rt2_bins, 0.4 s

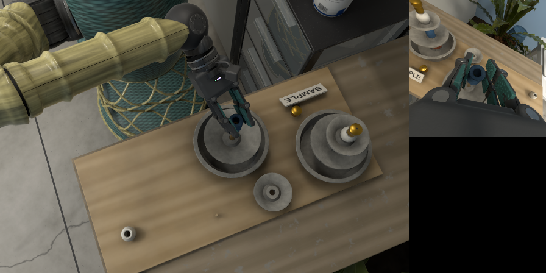R 502 148 1030, 75 22 -63, 29 -96 0, 30. Camera 707 4 1800, -25 8 -97, 33 94 0

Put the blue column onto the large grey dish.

0 128 128 79 128 128 128 255
